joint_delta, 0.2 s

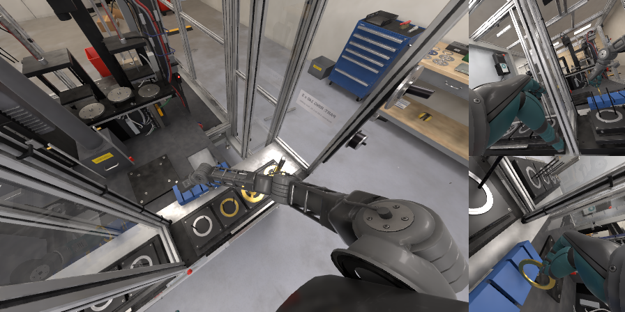R joints 32 16 -47 63 50 -38 -68, 622 -87 169, 45 -14 -88, 19 98 -6, 0, tips 16 41 124, 18 54 125, 4 53 125, -12 47 120. L joints 12 58 -115 126 -83 -100 131, 174 183 279, 65 -17 -74, -76 -20 -62, 96, tips 15 12 123, 21 -106 124, 4 -106 125, -13 -107 122. Torso joints 638. Base. Camera 210 -48 986, 38 -37 -85, -70 -72 0

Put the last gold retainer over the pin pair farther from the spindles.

R508530455599393428534501t503531484i501480491m501493495r500499499 Li500500500m500500500 B500500500
